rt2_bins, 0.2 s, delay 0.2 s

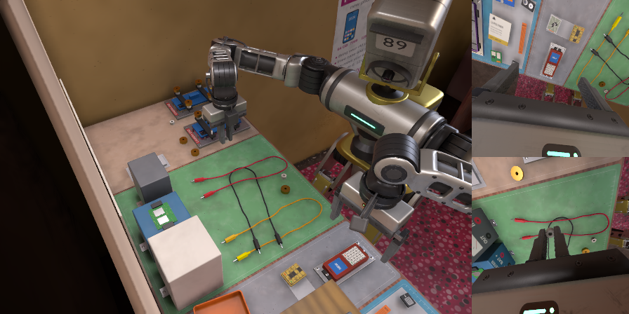R 359 -261 132, 1 0 -100, -99 11 -1, 14. L 381 198 217, 0 0 -100, 0 -100 0, 110. Base. Camera 789 329 794, -43 -55 -71, -78 62 -1

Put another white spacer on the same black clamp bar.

0 128 128 128 128 128 128 255 128 128 128 128 128 128 0 127 129 105
